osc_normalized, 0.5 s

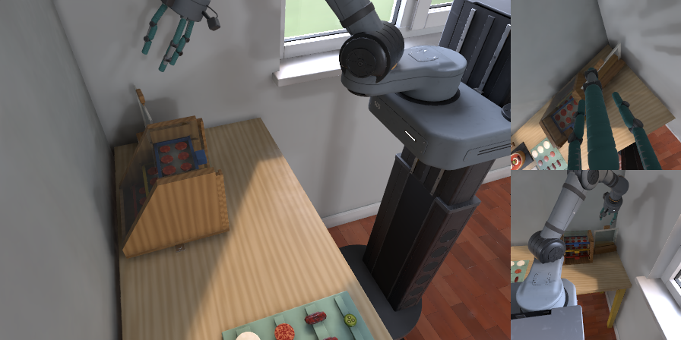R 629 -345 356, 55 -3 -83, 0 -100 4, 73. Base. Camera 646 583 768, -21 -71 -68, -95 30 -2

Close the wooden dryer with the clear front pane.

[0.247, -0.093, -0.238, -0.198, 0.005, 0.501, -0.15, 0.000, 0.000, 0.000]
